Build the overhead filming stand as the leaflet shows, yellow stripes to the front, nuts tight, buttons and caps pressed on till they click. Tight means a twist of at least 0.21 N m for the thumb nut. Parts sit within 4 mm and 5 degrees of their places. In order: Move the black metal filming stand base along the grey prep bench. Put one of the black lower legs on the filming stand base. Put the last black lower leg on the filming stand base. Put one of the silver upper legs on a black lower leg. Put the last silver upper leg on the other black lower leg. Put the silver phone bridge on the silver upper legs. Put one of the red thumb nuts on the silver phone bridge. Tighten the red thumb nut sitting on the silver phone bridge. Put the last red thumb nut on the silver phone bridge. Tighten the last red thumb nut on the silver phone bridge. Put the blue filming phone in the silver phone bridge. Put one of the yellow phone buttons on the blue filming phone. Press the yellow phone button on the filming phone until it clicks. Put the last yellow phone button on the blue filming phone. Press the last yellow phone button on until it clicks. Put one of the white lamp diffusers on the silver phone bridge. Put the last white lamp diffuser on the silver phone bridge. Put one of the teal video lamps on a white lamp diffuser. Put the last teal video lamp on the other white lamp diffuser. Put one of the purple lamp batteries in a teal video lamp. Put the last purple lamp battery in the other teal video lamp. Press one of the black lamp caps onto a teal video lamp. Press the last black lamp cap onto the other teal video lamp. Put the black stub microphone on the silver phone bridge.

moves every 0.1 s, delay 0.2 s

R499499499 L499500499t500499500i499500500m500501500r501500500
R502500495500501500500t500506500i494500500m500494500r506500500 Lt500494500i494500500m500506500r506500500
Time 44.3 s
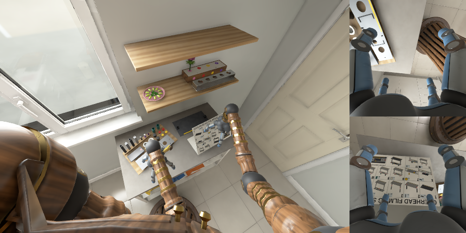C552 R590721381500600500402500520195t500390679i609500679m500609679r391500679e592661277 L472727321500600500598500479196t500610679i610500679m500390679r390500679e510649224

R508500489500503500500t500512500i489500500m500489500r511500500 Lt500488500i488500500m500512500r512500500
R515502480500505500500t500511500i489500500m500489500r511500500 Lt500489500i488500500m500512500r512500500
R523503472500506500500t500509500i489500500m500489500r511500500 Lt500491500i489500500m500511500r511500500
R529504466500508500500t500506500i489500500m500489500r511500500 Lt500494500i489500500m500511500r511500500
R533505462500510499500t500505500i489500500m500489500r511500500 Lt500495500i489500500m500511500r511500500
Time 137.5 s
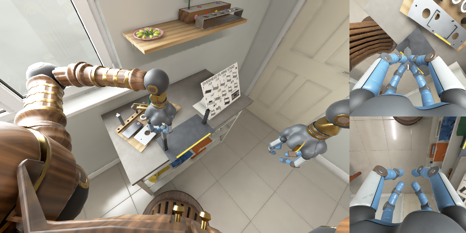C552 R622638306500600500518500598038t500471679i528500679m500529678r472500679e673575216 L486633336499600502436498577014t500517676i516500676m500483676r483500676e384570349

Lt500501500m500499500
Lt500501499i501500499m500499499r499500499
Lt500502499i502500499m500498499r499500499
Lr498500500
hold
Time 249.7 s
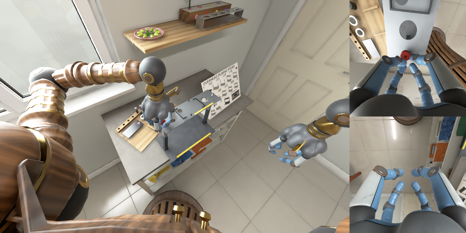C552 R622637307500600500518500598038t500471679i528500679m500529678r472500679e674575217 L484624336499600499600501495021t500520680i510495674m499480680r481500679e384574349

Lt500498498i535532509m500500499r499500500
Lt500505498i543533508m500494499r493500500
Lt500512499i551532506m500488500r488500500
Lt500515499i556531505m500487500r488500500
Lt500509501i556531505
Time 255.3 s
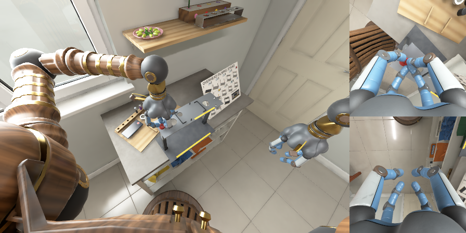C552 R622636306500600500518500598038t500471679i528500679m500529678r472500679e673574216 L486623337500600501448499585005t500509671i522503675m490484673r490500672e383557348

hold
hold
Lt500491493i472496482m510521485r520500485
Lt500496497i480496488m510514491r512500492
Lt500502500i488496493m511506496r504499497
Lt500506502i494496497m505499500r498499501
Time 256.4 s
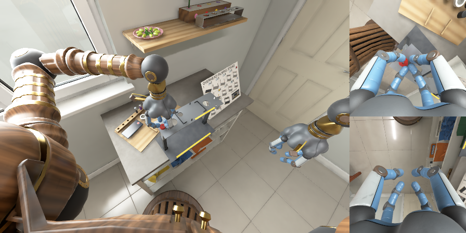C552 R622636306500600500518500598038t500471679i528500679m500529678r472500679e673574216 L486623337500600500443500582029t500525676i524500676m491477674r478499676e383557348

Lt500503501i504500501m507489505
L498501498500496500500m508492504r499501500
L497501497500489500500i499500500m508497501
L498500497500482500500i498500499m503504498r501501499
L499500498500477500500t500493497i489500496m500515494r511501496e500494500
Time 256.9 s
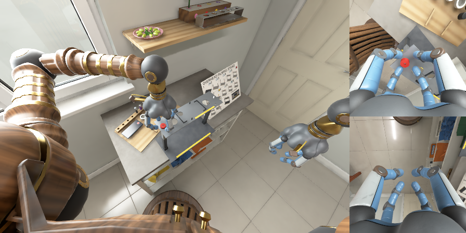C552 R622636306500600500518500598038t500471679i528500679m500529678r472500679e673574216 L486623337500600500439500580051t500534679i533500679m499463680r466499679e383558348

L499500499500477500500t500497500i497500500m498506499r503501500
L499500499500481500500t500495498i494500498m499507497r506500498
L499500499500488499500t500503501i504500502m500496502r496500502
Lt500498499i497500499m500503499r502500499
Lt500492497i488500495m500512495r512500495
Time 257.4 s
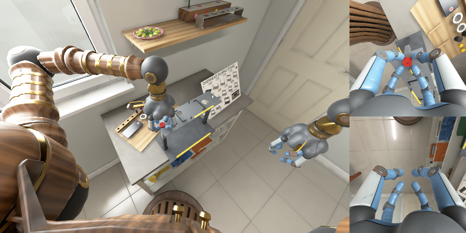C552 R622636306500600500518500598038t500471679i528500679m500529678r472500679e673574216 L486624336500600500414500550037t500529677i527500677m500472677r472500677e383556348

Lt500502501i502500501m500498501r498500501
Lt500500503i500500503m500500503r500500503
Lt500496503i507500504m500502504r492500504
Lt500496498i495500498m500505498r505500498
Lt500498500i499500500m500501500r501500500
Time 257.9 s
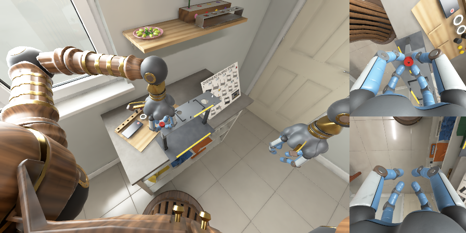C552 R622636306500600500518500598038t500471679i528500679m500529678r472500679e673574216 L486624336500600500413500550035t500528679i526500679m500473678r473500678e382556348

Lt500500501i496500500m500503500r504500500
Lt500502502m500501502r501500502
Lt500502500i496500501m500504501r503500501
Lr504500500
Lt500492497i493500496m500508496r508500496
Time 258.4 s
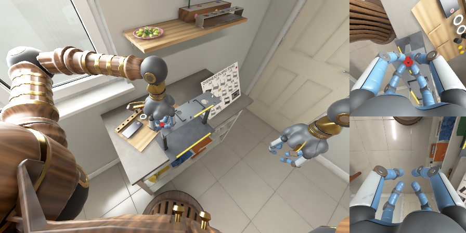C552 R622636306500600500518500598038t500471679i528500679m500529678r472500679e673574216 L486624336500600500414500550027t500525680i522500679m500479679r476500679e383556348

Lt500481491i478500486m500522486r522500487
Lt500474485i467500476m500533476r533500477
Lt500477486i469500478m500531477
Lt500479487i471500480m500529479r529500480
Lt500479488i472500481m500529480r528500481
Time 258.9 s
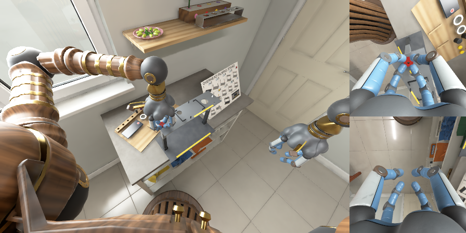C552 R622636306500600500518500598038t500471679i528500679m500529678r472500679e674574216 L486624336500600500414500550019t500522678i519500677m500483677r480500677e383556348

Lm500528481
hold
hold
hold
L498501499
L498505500t500480488i473500482r527501482
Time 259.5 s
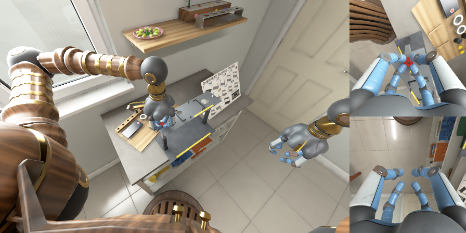C552 R622636306500600500518500598038t500471679i528500679m500529678r472500679e673574216 L486624336500600500414500550019t500522678i519500677m500483677r480500677e383556348

L499506499500505500500
L499505500500511500500
L499504500500518500500
L499503500500525500500t500479487i472501481m500529480r528499481
L499503500500528500500
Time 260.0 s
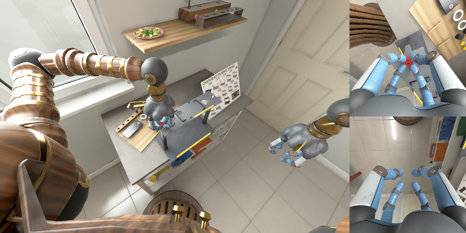C552 R622636306500600500518500598038t500471679i528500679m500529678r472500679e674575217 L486625337500600500422500563019t500522678i518498677m498483677r480502677e383558349

L499503499500529500500t500478487i473504482m505529480r530495481
L499503499500529500500t500477486i473506482m507530479r531493480
L500503499500529500500i474509483m509530480r530491481
L500503499500523500500i474512483m511530480r530489481
L499502499500516500500i472516482m511529480r526485483
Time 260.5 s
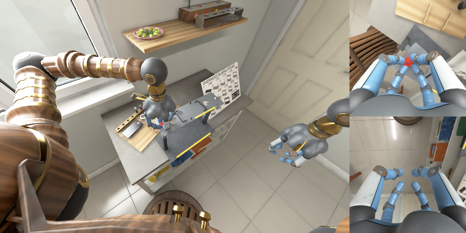C552 R622636306500600500518500598038t500471679i528500679m500529678r472500679e674574216 L486625337500600500464500593018t500521678i518491676m494484676r482507676e383561349

L499502499500512500500i473518482m513528481r525483483
L499503499500510500500i473520482m514527481r524482484
L499503499500510500500i473522482m515526482r523480484
L499503499500511499500t499477486i473523482m515525483r521491486
L499503499500511499500
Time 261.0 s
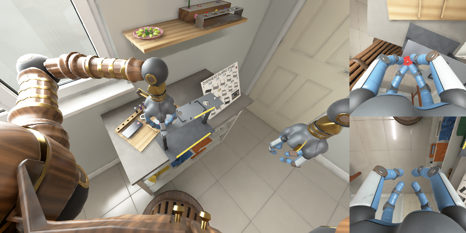C552 R622636306500600500518500598038t500471679i528500679m500529678r472500679e674574216 L486625337499600500486500599017t500522678i518491676m494485675r484498675e383562349

L499500499500498500500t499477486i473525482m517524484r520491487
Lt499476485i473525481m518523484
hold
Lt499475485m517522485r518491488
hold
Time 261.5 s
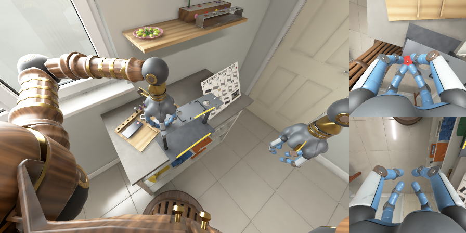C552 R622636306500600500518500598038t500471679i528500679m500529678r472500679e674574216 L486625337499600500486500599018t500523678i519492677m495486675r485498675e384562349

Lt499475484m518522485r517491489
L498500499500501499500
L499500499500495499500t498475484i472522481m518516489r523503484
L499500499500489500500t499472483i473521482m507517489r515507491
L499500499500486500500t499470482i472520481m501516490r505511498
L499500499500486500500t500476487i478509487m491519488r502507500
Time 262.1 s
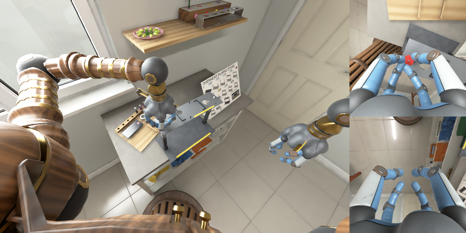C552 R622636306500600500518500598038t500471679i528500679m500529678r472500679e674574216 L486624337499600500478500597019t500526679i518497677m511488674r498490666e384562349

L499500499499491500500t500492496i492504496m497507496r500502500
Lt500500499i500499500m500499500r499500500
Lt500501500i501499500m501498500r498500500
Lt500501500i500499499m501498500r498500500
Lt500502500i501499499m500499499r498500500
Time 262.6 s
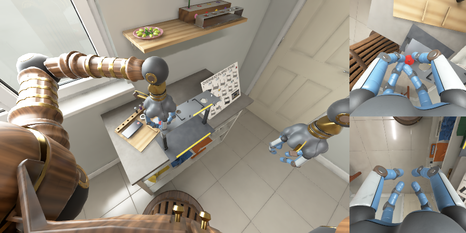C552 R622636306500600500518500598038t500471679i528500679m500529678r472500679e673574216 L486624337499600500465500594024t500529680i521498678m511485675r496489667e384562349

Lt500505499i505500499m498493500r490502503
Lt500505499i507501500m496489502r484506507
Lt500504499i507502501m492488503r481508509
Lt500499500m492491503r482504509
L499499499t500497500m494495502r489505505
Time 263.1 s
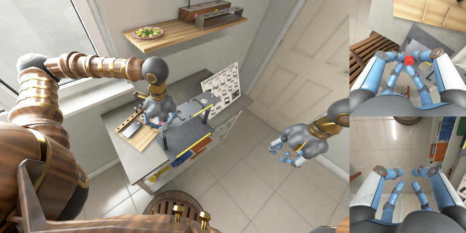C552 R622636306500600500518500598038t500471679i528500679m500529678r472500679e673574216 L486625336499600500465500594037t500533679i527498677m508477676r484493671e384562349

L499493500i502501501m497497501r494504503e500493500
L498486501
L497482504
L496483509501499500500
L493487521500497500500t500497498i495500498m499504498r504500498
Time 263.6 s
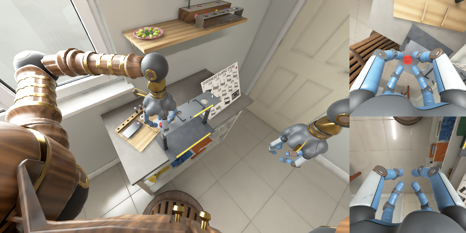C552 R622637306500600500518500598038t500471679i528500679m500529678r472500679e673575216 L486621337499600500465500594042t500531679i530500679m501470678r470500679e383559349

L491493534500493499500t500499500i499500500m499501500r501500500
L489501542500485499500t500498499i496500499m500503499r504500499e491502493
L487508545500477500500t500496498i494500497m500506497r507500497e492500494
L489514543501472500500t500500501i501500501m500499501r498500501
L492519538502469500500
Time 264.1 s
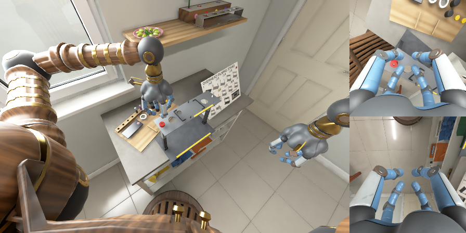C552 R622636306500600500518500598038t500471679i528500679m500529678r472500679e674574216 L482617354500600499449501586038t500529678i528500678m500472678r473500678e379557346

L495524532502468500500i505500502
L497527527501468500500e506513504
L499528523501469500500e506511505
L500528521501469500500
L501528519502469500500
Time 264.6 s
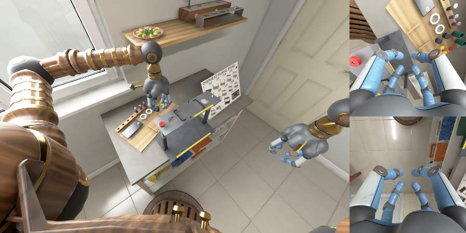C552 R622636306500600500518500598038t500471679i528500679m500529678r472500679e674574216 L479631374500600499408500539039t500529679i530500679m500471679r470500679e379563346

L501527517502469500500
L501527516501469500500e507516504
L501526517501469500500e508516504
L501526518501469500500e509517504
L501525519501469500500e510519504
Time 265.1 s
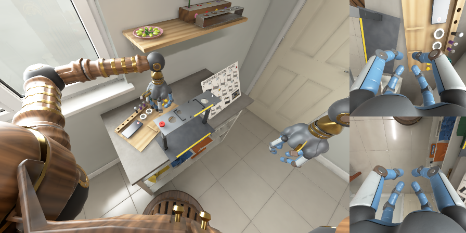C552 R622636306500600500518500598038t500471679i528500679m500529678r472500679e674574216 L480644383499600499401499486039t500529679i530500679m500471679r470500679e382570347

L500525520501469500500e508517503
L499523521501469500500
L498521523501470500500
L497520525501470500500
L496518528501469500500e511515503
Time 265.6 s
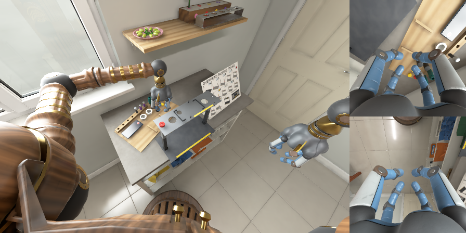C552 R622636306500600500518500598038t500471679i528500679m500529678r472500679e673574215 L480659395499600499426499433039t500529679i530500679m500471679r470500679e387580349

L496517530501469499500e512512504
L495516532502469500500e514511505
L494515534502469500500e517511506
L494515537501469500500e520511507
L493516541501470500500e523509508
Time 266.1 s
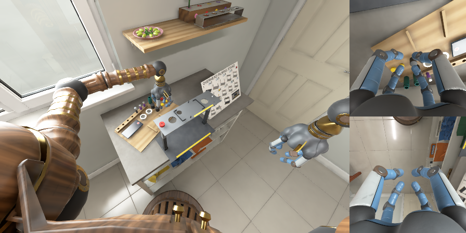C552 R622636306500600500518500598038t500471679i528500679m500529678r472500679e673574215 L478669412499600499477499403039t500529679i530500679m500471679r470500679e393588351

L493517547501473500500e530509510
L492518551502477500500e536507512
L492518550502486500500e540505512
L492516545502494500500e542503512
L494513530
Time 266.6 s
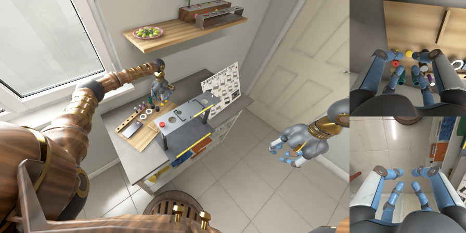C552 R622636306500600500518500598038t500471679i528500679m500529678r472500679e673574215 L474680439500600498528498404039t500529679i530500679m500471679r470500679e412593358

L497510515
L498507505
L498504501
L499502499
hold
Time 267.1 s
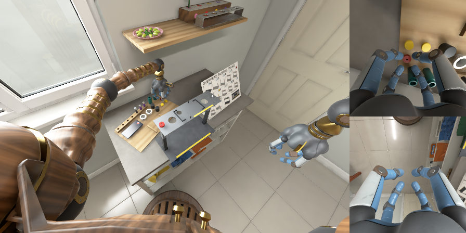C552 R621636305500600500518500598038t500471679i528500679m500529678r472500679e673574215 L473686448500600499530499404039t500529679i530500679m500471679r470500679e421595360

hold
hold
L498500500500497500500t500498500i498500500m500502500r502500500
L497502501500493500500t500496498i496500498m500504498r504500498
L497505501500490500500t500499500i498500500m500501500r502500500
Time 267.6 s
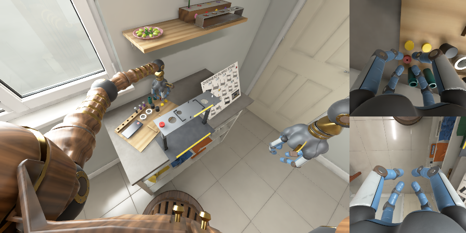C552 R622636306500600500518500598038t500471679i528500679m500529678r472500679e673574215 L473686448499600500530500405039t500529679i530500679m500471679r470500679e421595359

L498506501501489499500
L499508500501492499500m500499501
L499509499500496500500
L499508499500498500500
L499506499
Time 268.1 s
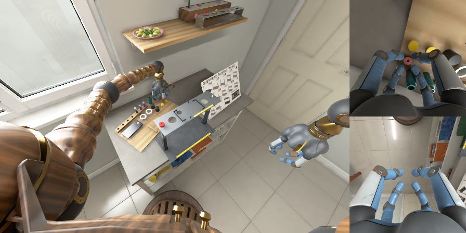C552 R622636306500600500518500598038t500471679i528500679m500529678r472500679e673574215 L472690449500600500545500411037t500528679i528500679m500472679r472500679e424597359

hold
hold
Lt500497500i498500500m500503500r503500500
Lt500494500i495500500m500505500r505500500
Lm500505500r505500500
Lt500494500i495500500m500505500r506500500
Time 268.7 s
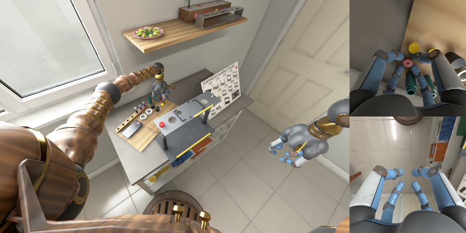C552 R622636306500600500518500598038t500471679i528500679m500529678r472500679e673574215 L472692449500600500546500411034t500526679i527500679m500473679r473500679e424598359

Li495500500m500505500
Lt500495498i494500497m500507497r507500497
Lt500489494i485500492m500516491r516500491
Lt500487492i482500489m500520488r520500488
Lt500491495i488500494m500513493r513500493
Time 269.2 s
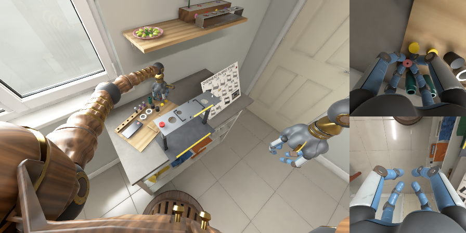C552 R622636306500600500518500598038t500471679i528500679m500529678r472500679e673574215 L472692449500600500546500411023t500521679i521500679m500478679r479500680e424598359

L499496499t500494496i492500495m500509495r509500495
L499492499i491500496
L498488499t500493496i491500495m499510494r510500494
L498486499t500491495i488500494m499513493r512501493e501492503
L499485499t500490495i486500493m499514493r514501493e500490502
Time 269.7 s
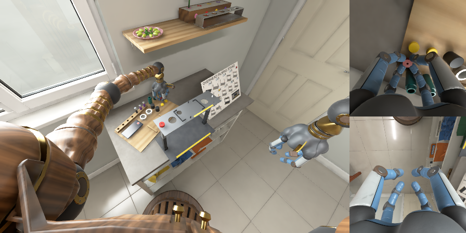C552 R621636305500600500518500598038t500471679i528500679m500529678r472500679e673574215 L472691449500600500546500411021t500520678i521500678m500479678r480500678e423598359

L500486498t500489494i485499492m499515492r515501492
L499491498m499516492
hold
hold
hold
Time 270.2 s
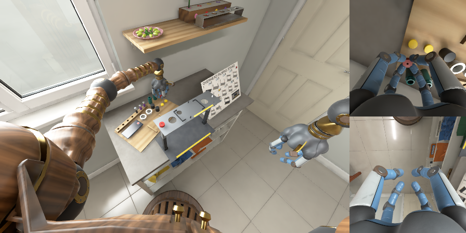C552 R622636306500600500518500598038t500471679i528500679m500529678r472500679e673574215 L472684449500600500546500411021t500520678i520500678m500479678r480500678e421594360

L499499499
hold
L501497496e505496500
L505494490
L511490482
L517487473500498500500t500490495i486500493m500515492r515500492
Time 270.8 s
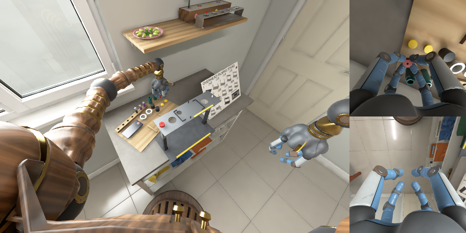C552 R621637305500600500518500598038t500471679i528500679m500529678r472500679e673575215 L473685449500600500546500411021t500520678i520500678m500480678r480500678e421594359

L523481467500496500500t500489494i485500492m500516491r516500491
L526479463500494500500t500487493i483500490m500518489r518500490e490496498
L528478461499492500500t500486492i481500489m500521488r520500488e494495499
L529477460499491499500t500485491i480500488m499521487r521500487e496496500
L529476461499491499500r522500487e499496501
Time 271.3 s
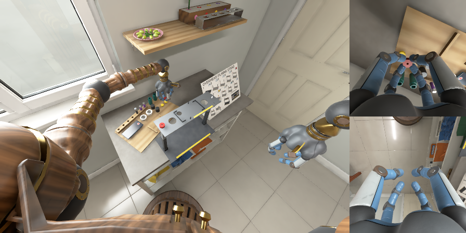C552 R622638306500600500518500598038t500471679i528500679m500529678r472500679e673576215 L485677432499600501552501415020t500520678i520500677m500480678r480500678e412593357

L527475463499490500500t500484491i479500488m499522487e503495502
L526473465498490500500i478500487m499523486r523500487e508495504
L525471468498490500500e509492505
L523467473499490500500
L520464478499490500500
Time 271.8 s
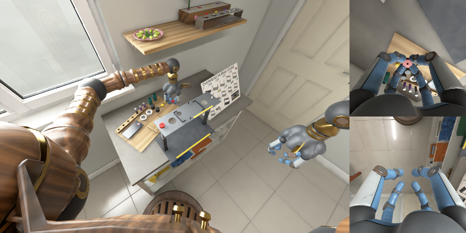C552 R622638306500600500518500598038t500471679i528500679m500529678r472500679e673576215 L499665414500600501565501424020t500519678i520500677m500480677r480500678e411591358

L519460483499490499500
L518457488499490499500e515481508
L520457491499490500500e519478509
L523458493500490500500e525478510
L527461492500490500500i479499488m499522487r522501487e527479509
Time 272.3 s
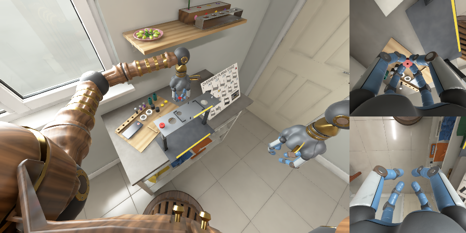C552 R621638306500600500518500598038t500471679i528500679m500529678r472500679e673576215 L510645404500600500578500438020t500519678i520500677m500480677r481500678e415584361

L530463490499491500500
L534466489499492500500e534472508
L536469487500492500500e532467506
L538470486501493500500e536471505
L540472484500495499500e541480503
